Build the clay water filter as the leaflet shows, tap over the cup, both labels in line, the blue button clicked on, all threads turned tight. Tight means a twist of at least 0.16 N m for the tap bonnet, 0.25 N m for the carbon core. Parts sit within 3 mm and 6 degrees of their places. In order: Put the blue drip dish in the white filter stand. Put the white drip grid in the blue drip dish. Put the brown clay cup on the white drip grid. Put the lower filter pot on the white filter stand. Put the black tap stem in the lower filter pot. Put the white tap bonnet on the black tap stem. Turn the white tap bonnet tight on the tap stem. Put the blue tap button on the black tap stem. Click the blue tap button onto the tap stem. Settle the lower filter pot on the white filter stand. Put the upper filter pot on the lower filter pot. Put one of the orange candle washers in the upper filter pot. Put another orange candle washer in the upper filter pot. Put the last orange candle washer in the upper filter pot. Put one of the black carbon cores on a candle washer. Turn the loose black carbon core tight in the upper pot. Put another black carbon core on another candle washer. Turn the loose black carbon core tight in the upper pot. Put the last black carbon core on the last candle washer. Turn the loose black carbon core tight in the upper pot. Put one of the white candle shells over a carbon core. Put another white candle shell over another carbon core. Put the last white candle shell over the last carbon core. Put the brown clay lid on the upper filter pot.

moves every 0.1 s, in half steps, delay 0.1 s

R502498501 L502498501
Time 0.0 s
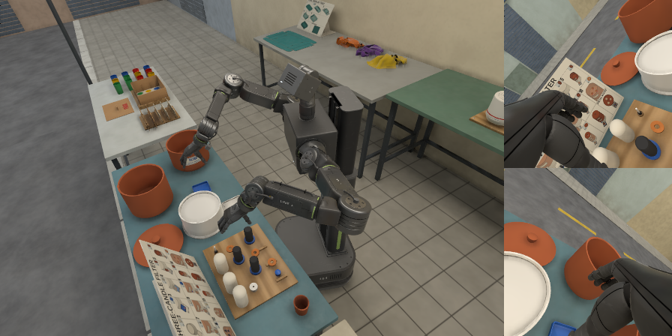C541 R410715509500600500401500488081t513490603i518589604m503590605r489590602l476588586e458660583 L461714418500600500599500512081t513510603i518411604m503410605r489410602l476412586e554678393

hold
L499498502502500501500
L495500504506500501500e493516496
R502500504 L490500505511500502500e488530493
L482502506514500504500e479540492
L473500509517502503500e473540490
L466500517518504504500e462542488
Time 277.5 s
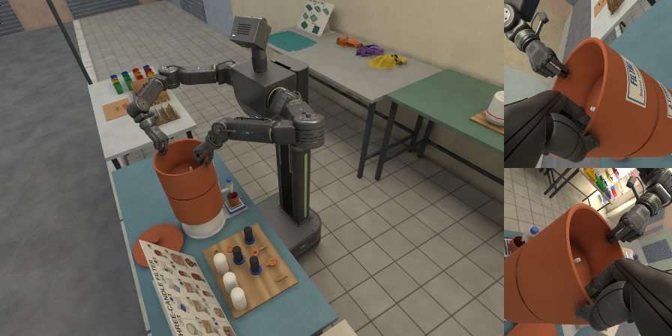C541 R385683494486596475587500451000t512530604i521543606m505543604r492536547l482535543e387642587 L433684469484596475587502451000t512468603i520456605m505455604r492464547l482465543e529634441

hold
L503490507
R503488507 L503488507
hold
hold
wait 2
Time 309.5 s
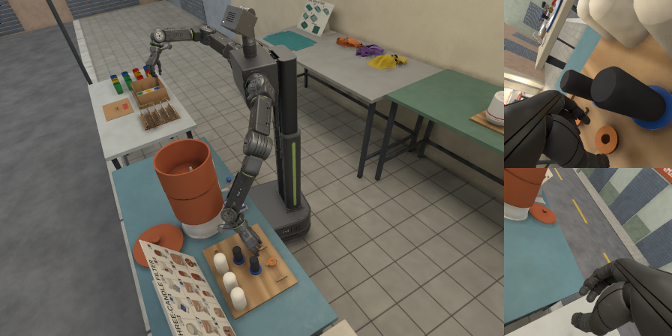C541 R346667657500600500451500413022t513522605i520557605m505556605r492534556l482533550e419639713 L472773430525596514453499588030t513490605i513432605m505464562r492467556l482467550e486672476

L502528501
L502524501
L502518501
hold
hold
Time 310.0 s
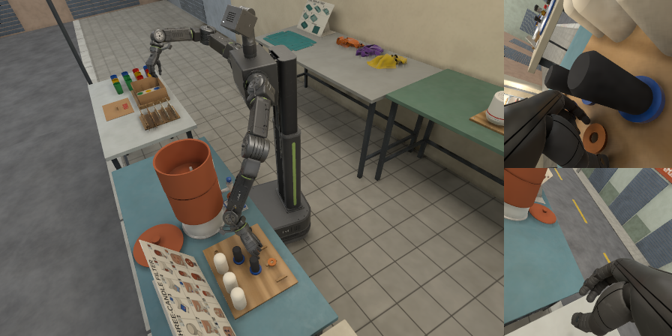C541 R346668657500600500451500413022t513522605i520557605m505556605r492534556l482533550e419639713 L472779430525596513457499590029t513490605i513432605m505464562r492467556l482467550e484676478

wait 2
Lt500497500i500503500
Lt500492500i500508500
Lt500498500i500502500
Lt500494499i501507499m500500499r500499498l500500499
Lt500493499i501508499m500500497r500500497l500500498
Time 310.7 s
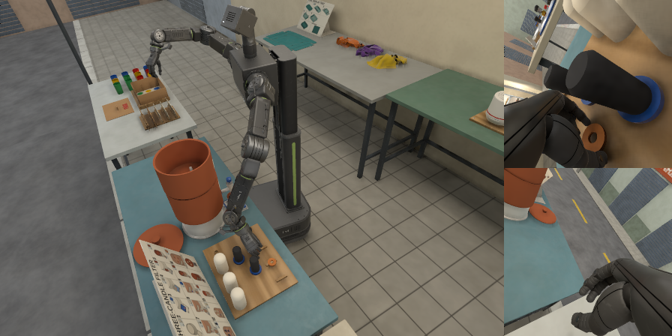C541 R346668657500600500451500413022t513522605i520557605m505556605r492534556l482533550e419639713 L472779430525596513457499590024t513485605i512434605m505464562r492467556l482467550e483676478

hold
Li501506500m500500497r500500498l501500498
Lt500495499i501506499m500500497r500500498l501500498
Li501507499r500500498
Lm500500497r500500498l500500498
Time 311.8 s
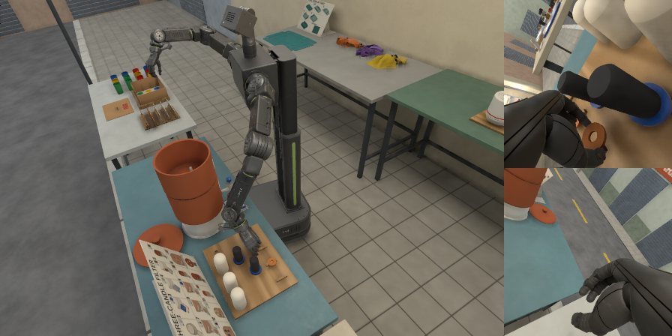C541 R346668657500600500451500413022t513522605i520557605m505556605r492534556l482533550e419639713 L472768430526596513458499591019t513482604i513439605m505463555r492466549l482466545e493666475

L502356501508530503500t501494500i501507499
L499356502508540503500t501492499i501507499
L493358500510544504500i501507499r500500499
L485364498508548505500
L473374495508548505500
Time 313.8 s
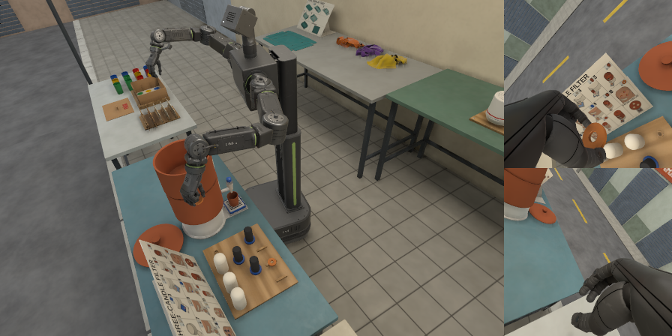C541 R346667657500600500451500413022t513522605i520557605m505556605r492534556l482533550e419639713 L430685427524597505574479564018t513482604i512439605m505463556r492465550l482466546e502652475

L438432591507544504500e475448503
L447440611507540504500e490452505
L458452624507534504500e497462505
L469464634507528504500e504470505
L477474639506522501500t500494499i501507499e504474505
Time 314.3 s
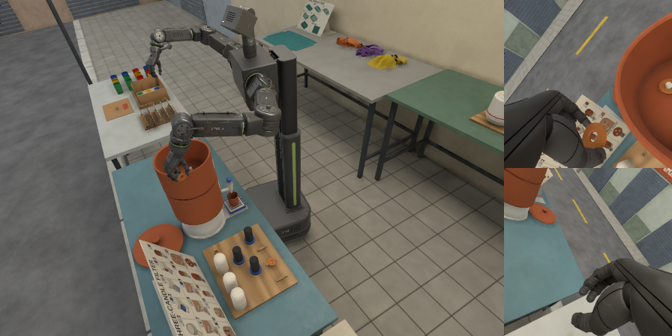C541 R346668657500600500451500413022t513522605i520557605m505556605r492534556l482533550e419639713 L417672446522597502591478536018t513482604i512439605m505463556r492465550l482466546e497642475

L479480643506520501500t500493499
L483486645506518501500i501508499l500500499
L484500643506516501500t500492499m500500499r500500499
L484522639505516503500
L488554622505514503500e490494501
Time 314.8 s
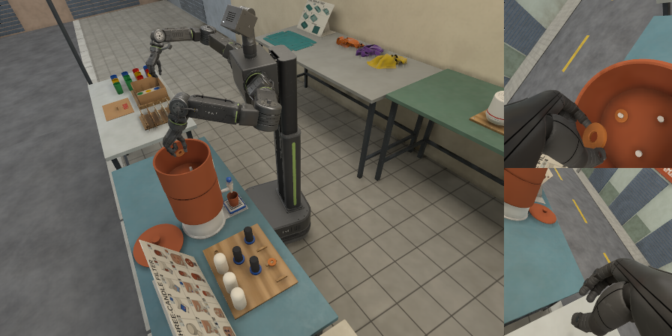C541 R346668657500600500451500413022t513522605i520557605m505556605r492534556l482533550e419639713 L412668475522598502595479522018t513482605i513439606m505463556r492465550l482466545e497638476

L490586595505512503500e489508498
L495606565506508501500e493520496
L498612537e493538493
L501600517e497538493
L503578507e500530496
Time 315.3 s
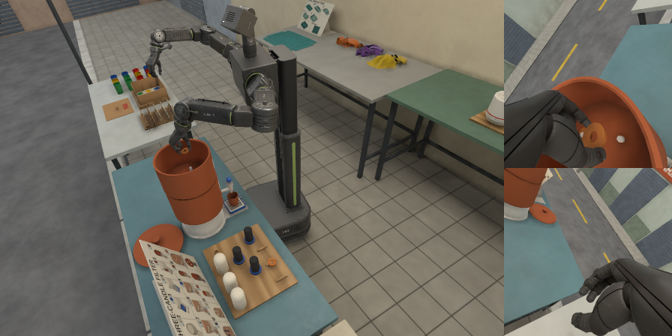C541 R346668658500600500451500413022t513522605i520557605m505556605r492534556l482533550e419639713 L409684494521598502597479513018t513482605i512439606m505463555r492465549l482466545e495641475

L503550502e499520497
Lt500495499i501506499
L502508501m500500501r500500501
Ll501500501
Li500505499
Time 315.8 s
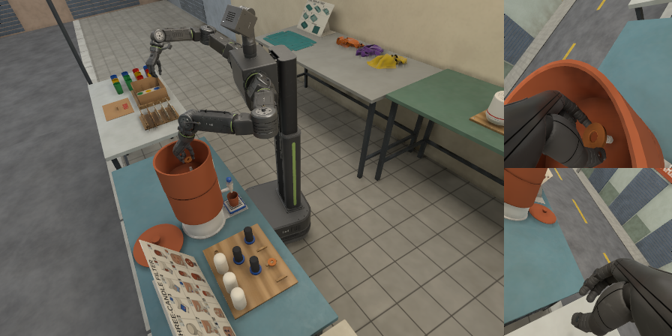C541 R346667657500600500451500413022t513522605i520557605m505556605r492534556l482533550e419639713 L409695494521598503597479513018t513482605i513439606m505463555r492465549l482466545e495645475

hold
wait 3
L503498502
hold
hold
L502500501
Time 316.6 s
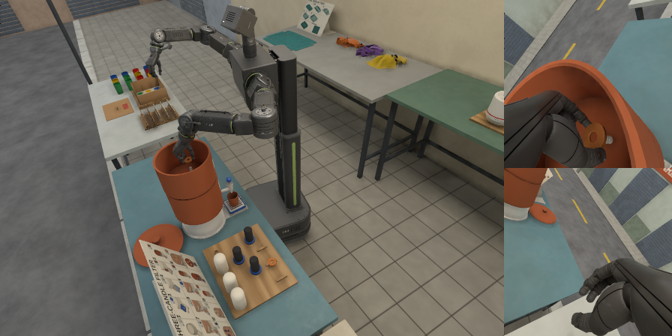C541 R346668657500600500451500413022t513522605i520557605m505556605r492534556l482533550e419639713 L409695495521598503597479513018t513482605i512439605m505463556r492465550l482466546e495645475

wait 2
L502508501
L501516498
L501524498
L501524498
L501522498
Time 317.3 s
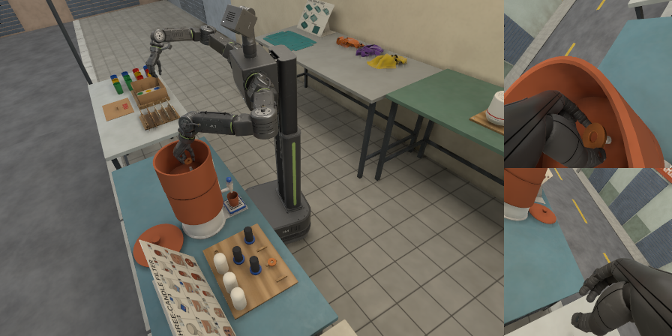C541 R346668657500600500451500413022t513522605i520557605m505556605r492534556l482533550e419639713 L409697494521598503597479513018t513482605i512439605m505463556r492465550l482466546e495645475

L503520499
L503516499
L502514501
L502508501
hold
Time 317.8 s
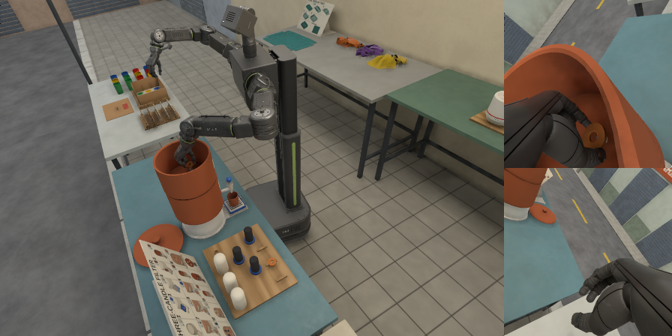C541 R346668657500600500451500413022t513522605i520557605m505556605r492534556l482533550e419639713 L409702494521598503597479513018t513482605i512439605m505463556r492465550l482466546e494646474

hold
hold
L503502499
L504504500499500502500
L504508500
L504512500
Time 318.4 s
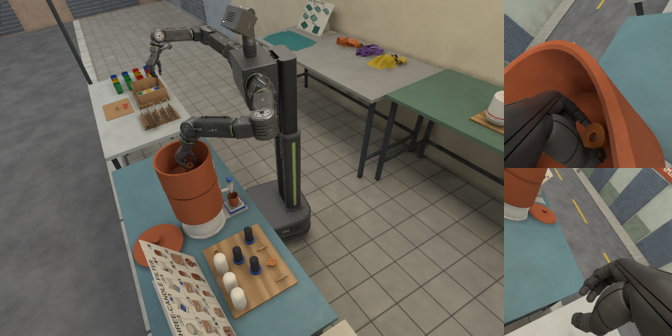C541 R346668657500600500451500413022t513522605i520557605m505556605r492534556l482533550e419639713 L409703494520598503597479513018t513482605i512439605m505463556r492465550l482466546e494647474

L503514499
L502514501
L502514501
L502512501
hold
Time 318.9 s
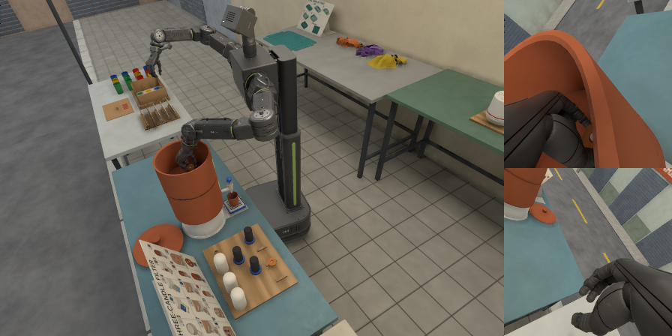C541 R346668657500600500451500413022t513522605i520557605m505556605r492534556l482533550e419639713 L409706494520598503597480513018t513482605i512439605m505463556r492465550l482466546e494647474

hold
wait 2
Lt500497500i501503500
L503500499500498500500t500499500i500501500
Lt500501500i500499500
L503500499500500500500t500502500i500498500
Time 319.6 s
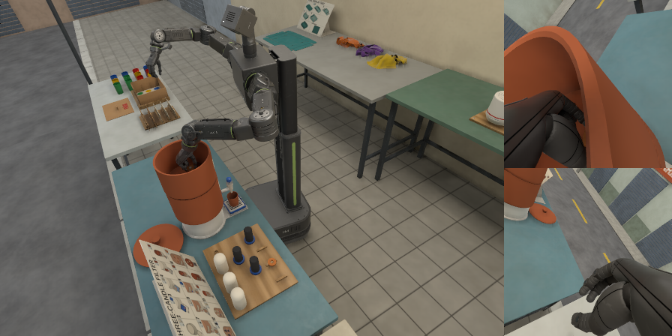C541 R346668657500600500451500413022t513522605i520557605m505556605r492534556l482533550e419639713 L409707494520598503597480514019t513482605i512438606m505463556r492465550l482466546e494647474

L502498501500502500500t500503500i500498500
L502492501t500503500i500497500
L502462501t500505500i500495500m500500502r500500502l500500501
L503428502m500501504
L503398507500502500500i500498500m500500504l500500502
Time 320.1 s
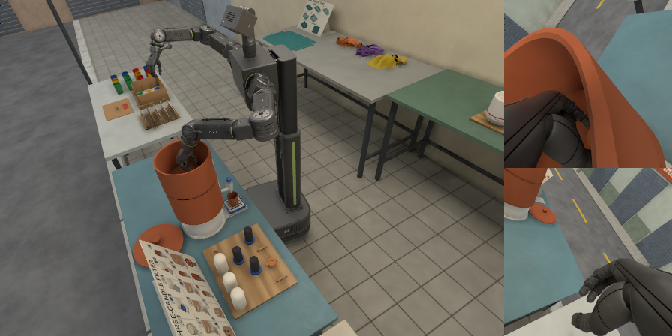C541 R346668657500600500451500413022t513522605i520557605m505556605r492534556l482533550e419639713 L409705494520598503597480513025t513486605i512435606m505463557r492465551l482466546e494647474

L505386515500506500500i500499500m500500504r500500502
L506382528502512501500t500502500
L508386540501518503500l500500501
L508392555502524504500r500500502l500500501
L510400563502526504500
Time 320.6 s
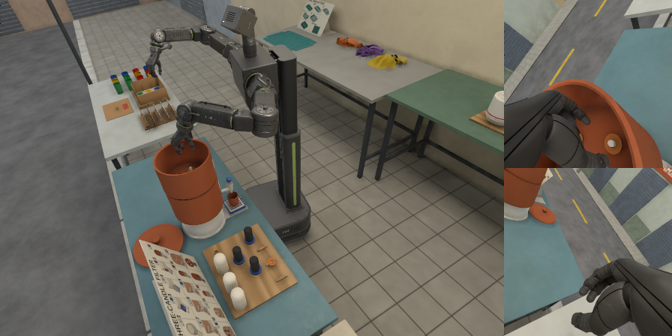C541 R346668657500600500451500413022t513522605i520557605m505556605r492534556l482533550e419639713 L409683498519598502598481508030t512490605i512432606m505463562r492465553l482466548e495643475

L511414566502528504500l500501501
L511430561502526504500r500501501
L509458543502518501500
L505478522l500501501
L503494507
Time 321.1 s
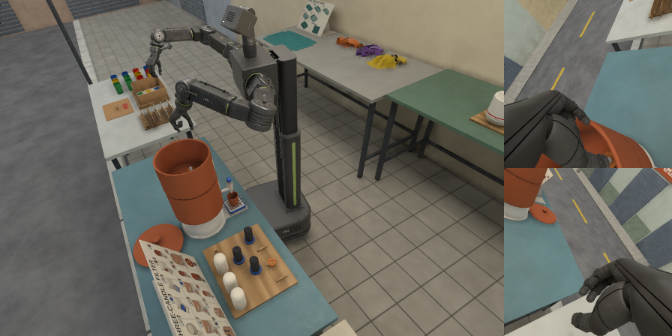C541 R346668658500600500451500413022t513522605i520557605m505556605r492534556l482533550e419639713 L411666510517599499598483490030t512490605i512432606m505463562r492466555l482467549e492638476

hold
hold
hold
hold
B499505500
B497513500
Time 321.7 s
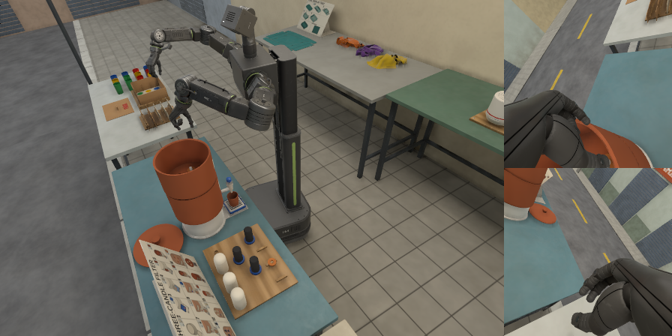C541 R346668657500600500451500413022t513522605i520557605m505556605r492534556l482533550e419639712 L411665511517599499598483489030t512490605i512432606m505463562r492466556l482468550e492637475

B495523500
B493531500
B492540500
B490548500
B489555499
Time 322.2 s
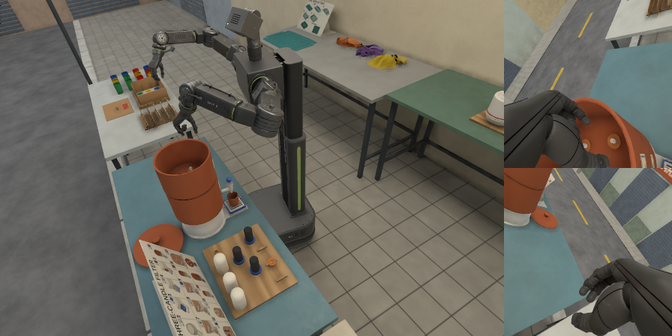C541 R353667644500600500451500413022t513522605i520557605m505556605r492534556l482533550e425639702 L418665498517599500598483489030t512490605i512432606m505463562r492466556l482468550e498637464

B487560499
B487564500
B486567500
B486568500
B485569499
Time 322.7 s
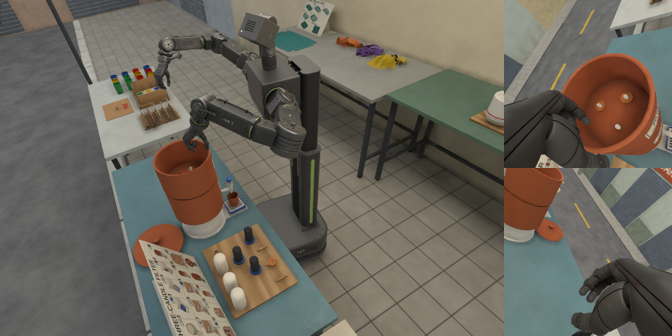C541 R369668615500600500451500413022t513522605i520557605m505556605r492534556l482533550e440639673 L433665468517599500598483488030t512490605i512432606m505463562r492466556l482468550e512637436

B485568500
B486566500
B487561500
B488556499
B490550500
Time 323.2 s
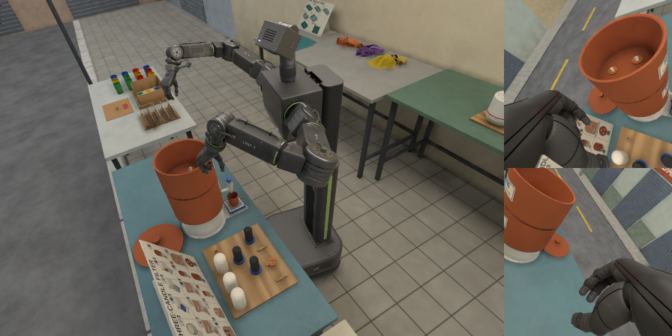C541 R385667583500600501451501413022t513522605i520557605m505556605r492534556l482533550e457639642 L450665437517599500598483488030t512490605i512432606m505463562r492466556l482468550e528637405

B491544500
B493535500
B494526500
B496517500
hold
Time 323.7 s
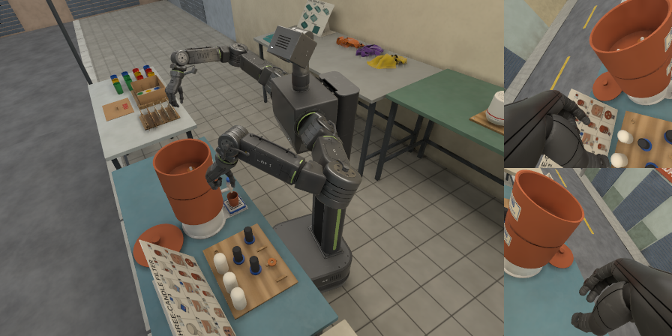C541 R394667566500600501451501413022t513522605i520557605m505556605r492534556l482533550e466639623 L459665419517599500598483488030t512490605i512432606m505463562r492466556l482468550e538637386

hold
hold
hold
hold
hold
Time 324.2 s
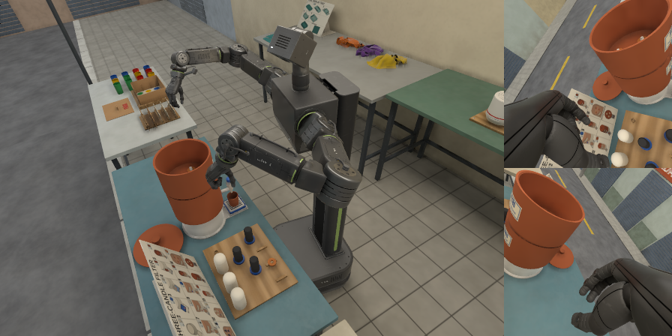C541 R394668567500600500451500413022t513522605i520557605m505556605r492534556l482533550e467639621 L458665420517598499598483488030t512490605i512432606m505463562r492466556l482468550e539637384

hold
hold
hold
L513540501501512503500
L527582498502524504500
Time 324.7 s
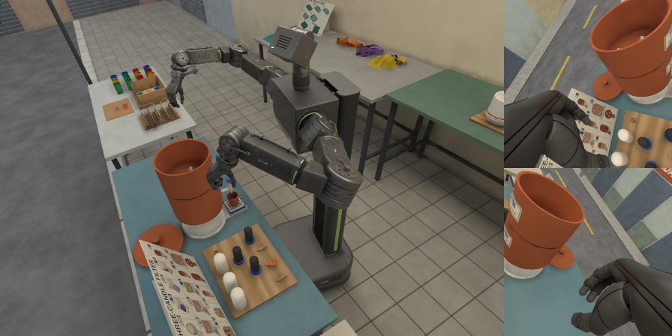C541 R394668566500600500451500413022t513522605i520557605m505556605r492534556l482533550e468639621 L459665419517599500598483488030t512490605i512432606m505463562r492466556l482468550e539637384

L540618497504532505500
L545630495504536505500
L545634495503538507500
L544636497503538507500
L543636499503538507500
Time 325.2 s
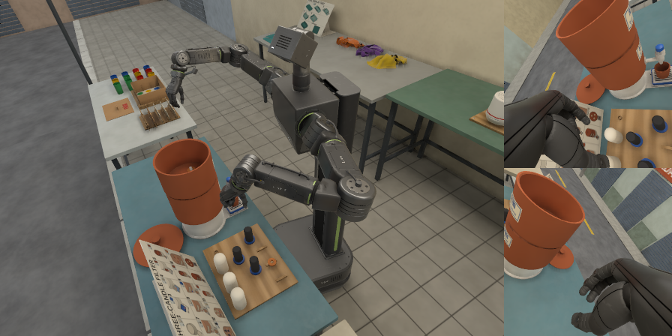C541 R395667566500600500451500413022t513522605i520557605m505556605r492534556l482533550e468639621 L466690419513599498593487465030t512490605i512432606m505463562r492466556l482468550e549649383

L543636499504538505500
L544636497504540505500
L544636497503540507500
L544636497503538507500
L544636497503538507500
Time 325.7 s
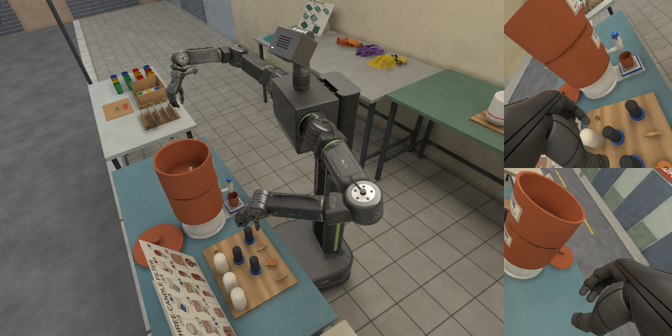C541 R394668566500600500451500413022t513522605i520557605m505556605r492534556l482533550e467639621 L475719418509600498579492440030t512490605i512432606m505463562r492466556l482468550e557656384

L544636497503538507500
L544636497503538507500
L544636497503538507500
L545634495503538507500e438530497
L543628496501538506500
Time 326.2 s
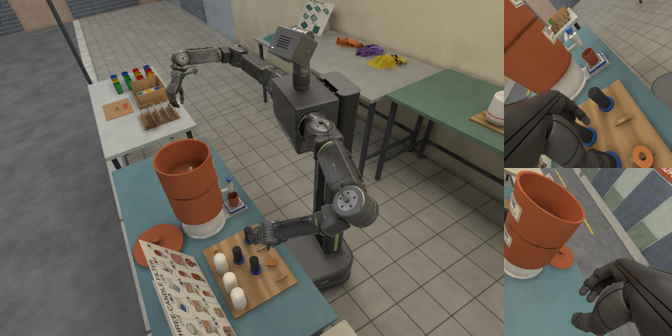C541 R394668566500600500451500413022t513522605i520557605m505556605r492534556l482533550e467639621 L483748418504600499560497420030t512490605i512432606m505463562r492466556l482468550e552658383

L537618497501534506500
L527596498501526506500
L517570499
L509540501
L504518500499502502500
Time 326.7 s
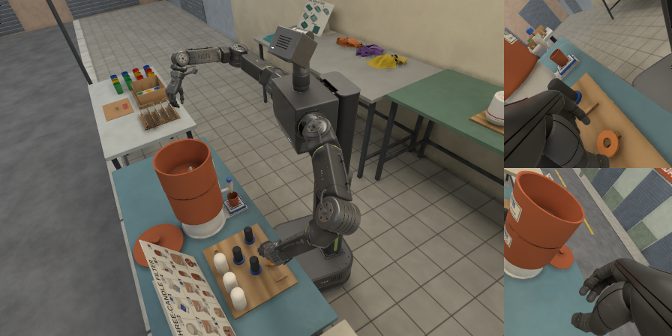C541 R394668566500600500451500413022t513522605i520557605m505556605r492534556l482533550e468639621 L489770417501600500544500410030t512490605i512432606m505463562r492466556l482468550e540668383

hold
hold
hold
L499510502500510500500
L498522503500520500500
L498530503
